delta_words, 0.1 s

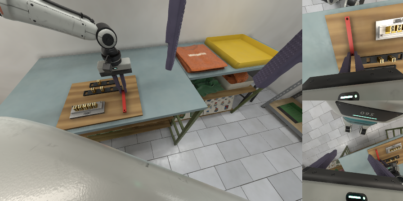R 100 96 138, 0 100 0, -95 0 31, 128. L -150 393 369, 0 100 0, -97 0 -23, 14. Base. Camera 430, 0 80 61, 100 0 0

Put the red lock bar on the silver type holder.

R right 0 L up 21 cw 2 close 14 B500500500
